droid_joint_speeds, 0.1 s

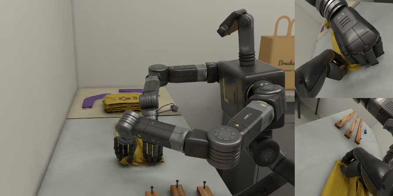R joints 96 7 -96 85 99 -46 -19, 447 155 16, 0 3 -100, -3 100 3, 1, tips 16 44 121, 21 60 125, 4 60 124, -13 57 122, -28 59 109. L joints 84 43 -75 80 109 -69 -56, 549 163 18, 0 -2 -100, -6 100 -2, 2, tips 16 -42 121, 21 -58 124, 4 -60 124, -13 -57 122, -28 -58 109. Torso joints 189. Base. Camera 607 1147 587, -12 -94 -31, -99 12 1

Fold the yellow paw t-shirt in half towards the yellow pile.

[0.00, 0.02, 0.01, 0.02, 0.00, -0.01, 0.00, 1.00, 0.000, 0.000, 0.000, 0.000, 0.000, 0.000, 0.000, 0.000, 0.000, 0.000, 0.000, 0.000, 0.000, 0.000, 0.000, 0.00, 0.00, 0.00, 0.01, 0.00, 0.01, 0.01, 1.00, 0.000, 0.000, 0.000, 0.000, 0.000, 0.000, 0.000, 0.000, 0.000, 0.000, 0.000, 0.000, 0.000, 0.000, 0.000, 0.000, 0.000, 0.000, 0.00]
